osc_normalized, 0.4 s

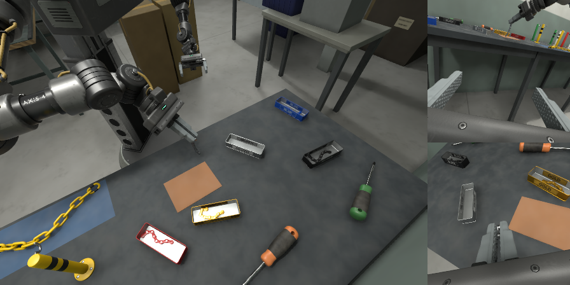R 501 -397 97, 75 -14 -65, -19 -98 -1, 6. L 340 93 -16, 38 -92 -7, -92 -38 0, 110. Camera 668 -718 507, -19 59 -78, 97 23 -6

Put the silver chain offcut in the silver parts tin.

[0.059, -0.051, 0.225, 0.012, 0.079, -0.003, 1.00, 0.000, -0.001, 0.000, 0.000, 0.000, -0.001, -1.00]
